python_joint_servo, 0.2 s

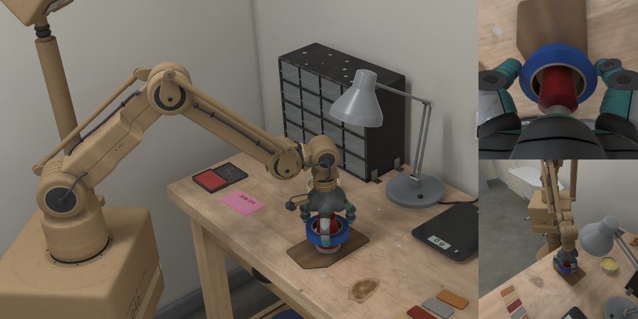R joints -16 53 133 0 90 -74, 644 175 953, 0 0 -100, 0 100 0, 108, tips 0 -65 119, 56 32 120, -55 32 120. Torso joints 187. Camera 793 -1339 2067, -20 84 -51, 98 17 -11
arm.servo_j([-0.277, 0.933, 2.321, 0.000, 1.571, -1.293])
arm.gripper.move(0.108)
arm.move_thumb(0.000, -0.065, 0.119)
arm.move_index(0.056, 0.032, 0.120)
arm.move_middle(-0.055, 0.032, 0.120)
torso.move(0.187)

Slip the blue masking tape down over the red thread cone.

arm.servo_j([-0.277, 0.867, 2.256, 0.000, 1.571, -1.294])
arm.gripper.move(0.116)
arm.move_thumb(0.000, -0.070, 0.119)
arm.move_index(0.061, 0.034, 0.120)
arm.move_middle(-0.060, 0.034, 0.120)
